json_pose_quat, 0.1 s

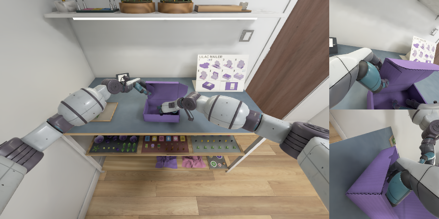R 788 -18 845, 59 7 -81, -5 100 6, 56, tips 21 20 153, 30 97 155, 6 97 155. L 853 105 964, 1 -77 -63, -100 1 -3, 12, tips 21 -43 152, 30 -75 153, 6 -75 153. Base. Head 0 45. Camera 191 0 1448, 71 0 -70, 0 -100 0
{"right": {"position": [0.788, -0.018, 0.845], "rotation": [0.309, -0.013, 0.950, 0.035], "gripper": 0.056, "thumb": [0.021, 0.020, 0.153], "index": [0.030, 0.097, 0.155], "middle": [0.006, 0.097, 0.155]}, "left": {"position": [0.853, 0.105, 0.964], "rotation": [0.296, 0.632, -0.647, 0.308], "gripper": 0.012, "thumb": [0.021, -0.043, 0.152], "index": [0.030, -0.075, 0.153], "middle": [0.006, -0.075, 0.153]}, "base": [0.000, 0.000, 0.000], "head": [0.002, 0.784]}

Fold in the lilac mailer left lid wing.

{"right": {"position": [0.790, -0.019, 0.822], "rotation": [0.301, -0.015, 0.953, 0.027], "gripper": 0.072, "thumb": [0.029, 0.010, 0.154], "index": [0.034, 0.110, 0.155]}, "left": {"position": [0.854, 0.110, 0.961], "rotation": [0.290, 0.636, -0.648, 0.304], "gripper": 0.020, "thumb": [0.021, -0.038, 0.151], "index": [0.030, -0.081, 0.153], "middle": [0.006, -0.081, 0.153]}, "head": [0.000, 0.784]}
